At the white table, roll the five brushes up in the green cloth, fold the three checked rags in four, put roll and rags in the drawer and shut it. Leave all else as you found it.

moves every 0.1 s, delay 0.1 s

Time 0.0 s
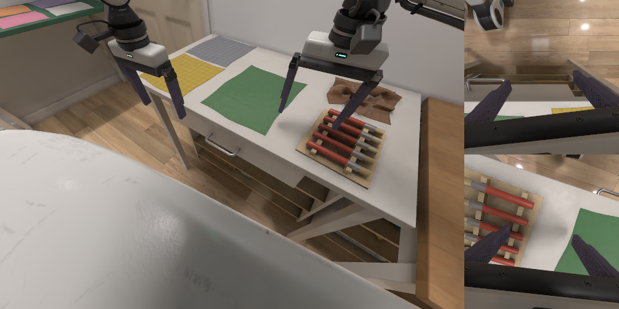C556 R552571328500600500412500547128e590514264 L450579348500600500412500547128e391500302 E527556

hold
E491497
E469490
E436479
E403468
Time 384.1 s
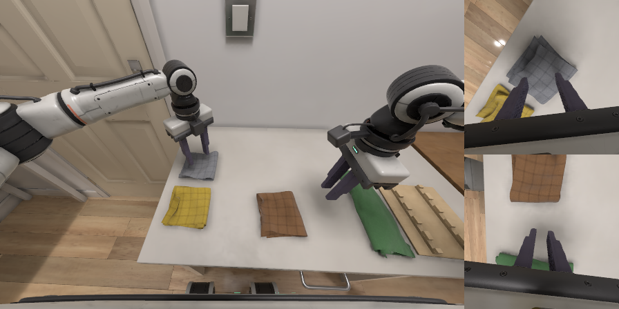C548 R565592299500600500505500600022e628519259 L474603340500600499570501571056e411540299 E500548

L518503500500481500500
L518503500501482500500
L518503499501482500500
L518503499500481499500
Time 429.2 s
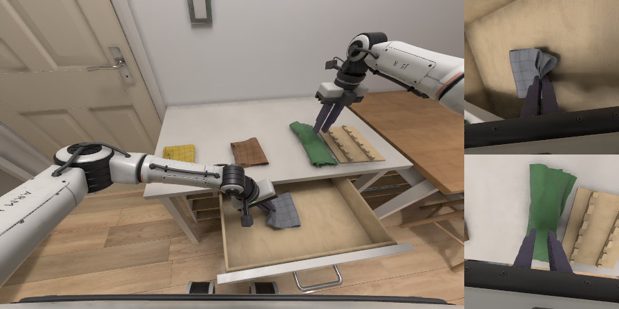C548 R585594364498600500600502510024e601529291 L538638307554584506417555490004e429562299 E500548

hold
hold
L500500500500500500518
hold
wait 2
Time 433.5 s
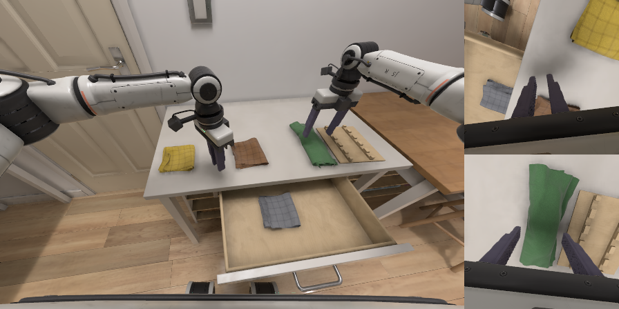C548 R585599365500600501599500511086e601532291 L488603333504600499447503585022e418531301 E500548

L480499521501518502500
R500501500 L481499520501517502500
R500501500 L481500520501516502500e498498499
R500502500 L483503519501514501500e498498499
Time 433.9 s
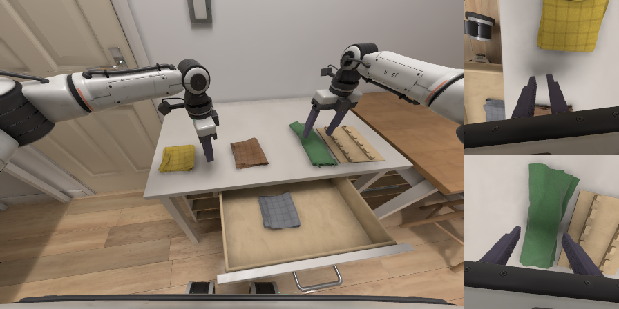C548 R585600365500600501599500511086e601532291 L481602341502600499468501595022e417531301 E500548

R500502500 L486505518501511501500
R500502500 L489506515501507501500
R500502500 L493506512501505500500
L496504507501503500500
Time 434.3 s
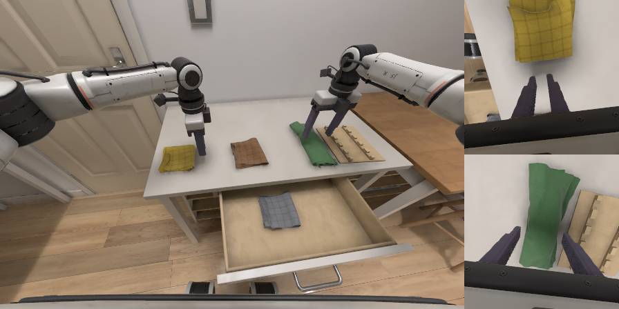C548 R585601365500600501599500511086e601532291 L474604349500600500485500599022e417532301 E500548

L498502503
hold
L500501500500500500500
hold
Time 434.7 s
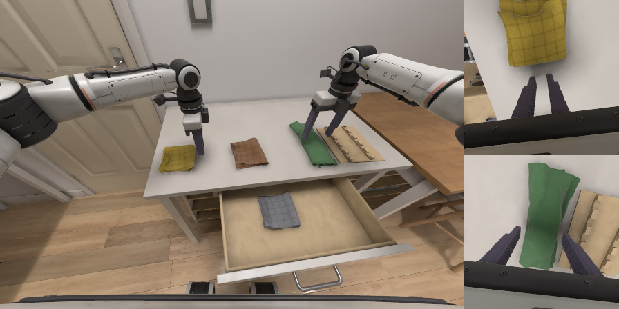C548 R585601365500600501599500511086e601532291 L473605351500600500488500599022e417532301 E500548

hold
R500501501 L500501500500500500534
R500503501 L500502500
R500506500 L498506500
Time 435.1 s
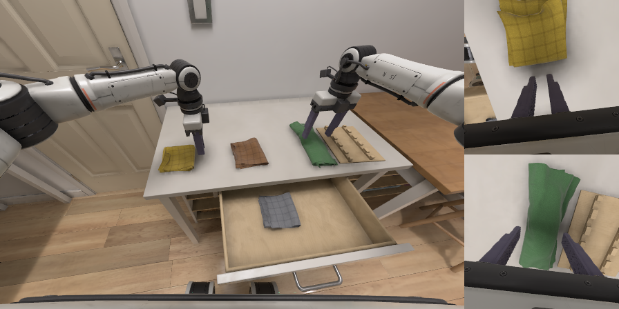C548 R585601366500600501599500512086e600533292 L473606351500600500488500599022e417533301 E500548

R501509499 L497509499
R501511499 L497512499
R500512500 L497512499
R499511501500499500500 L496512499
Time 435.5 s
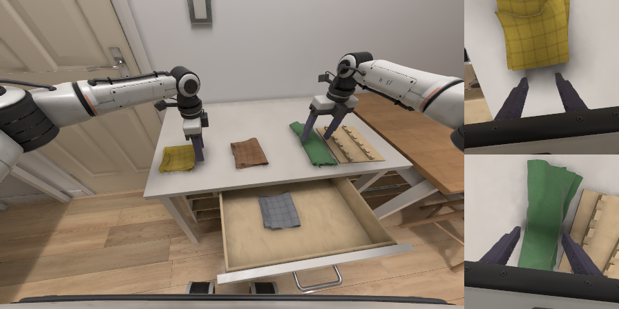C548 R585606365500600500599500511086e601535291 L472610351500600500488500599056e416535301 E500548

R500511500 L494510499499500500500
R500510500 L491506499
R500509500 L489503499
R500506500 L487501498
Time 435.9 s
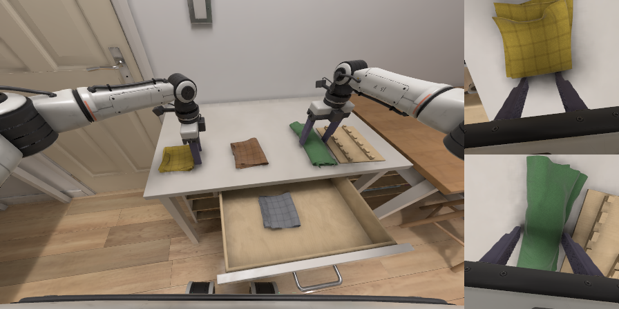C548 R585610365500600500599500512086e600536292 L469613350500600499488501599056e414537300 E500548

R500504500 L486500498
R500503500 L485500498
R500503500 L484500498
R500502500 L484500498e488495495
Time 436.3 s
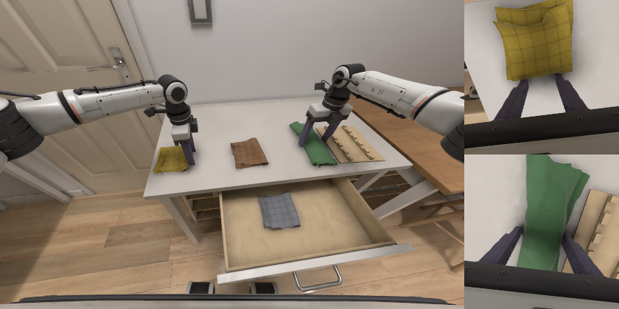C548 R585612365500600500599500512086e600537292 L462613349500600500488500599056e409537298 E500548

R500502500 L485500498
R500502500 L484499498
R500502500 L484500498
R500502500 L485500498
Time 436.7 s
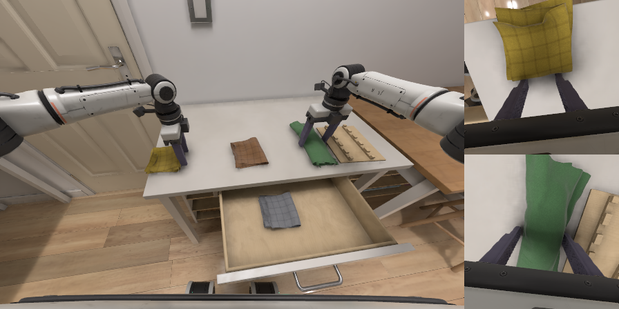C548 R585612365500600500599500512086e600538292 L455613349500600500488500599056e404535296 E500548

R500502500 L488500498
L492500499
L496500499
hold
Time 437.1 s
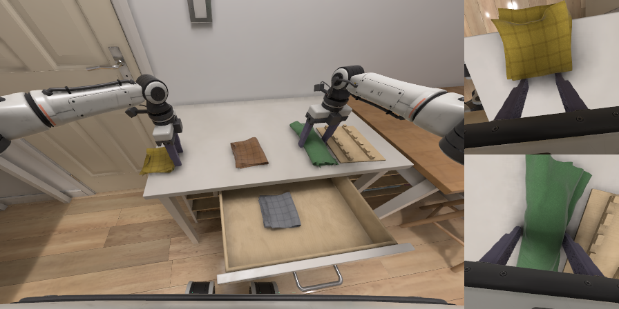C548 R585613365500600500599500512086e600538292 L451613348500600500488500599056e400535293 E500548

hold
hold
R500500500499500500497
hold
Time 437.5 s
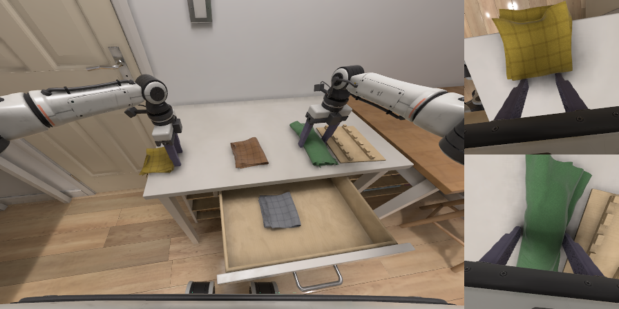C548 R585613365500600500599500512086e600538292 L451613348500600500488500599056e400535293 E500548

hold
hold
R500500500500500500497
hold
